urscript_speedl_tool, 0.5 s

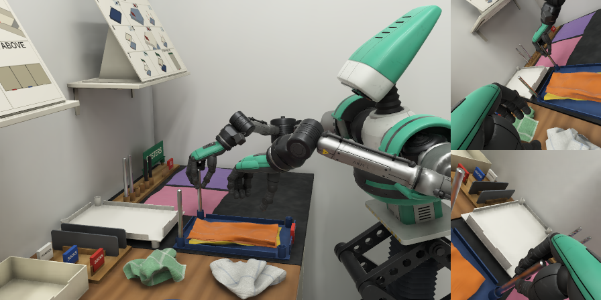R -80 437 1292, -15 99 -3, -98 -15 -12, 3, tips 15 36 124, 24 54 126, 6 55 126, -10 43 58, -21 42 52. L 62 347 926, -15 97 20, 62 25 -75, 41, tips 15 -19 124, 21 -75 125, 4 -75 125, -13 -75 122, -28 -77 110. Base. Camera 556, 0 25 97, 100 0 0

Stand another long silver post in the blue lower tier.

speedl(in_tool([0.000, -0.005, 0.031, 0.00, 0.00, 0.00]), a=5) # right
rq_move(255) # right
set_thumb([0.000, 0.000, 0.000]) # right
set_index([0.000, 0.000, 0.000]) # right
set_middle([0.000, 0.000, 0.000]) # right
set_ring([0.000, 0.000, 0.000]) # right
set_little([0.000, 0.000, 0.000]) # right
speedl(in_tool([0.000, 0.000, 0.000, 0.00, 0.00, 0.00]), a=5) # left
rq_move(145) # left
set_thumb([0.000, 0.000, 0.000]) # left
set_index([0.000, 0.000, 0.000]) # left
set_middle([0.000, 0.000, 0.000]) # left
set_ring([0.000, 0.000, 0.000]) # left
set_little([0.000, 0.000, 0.000]) # left
set_base([0.000, 0.000, 0.000])
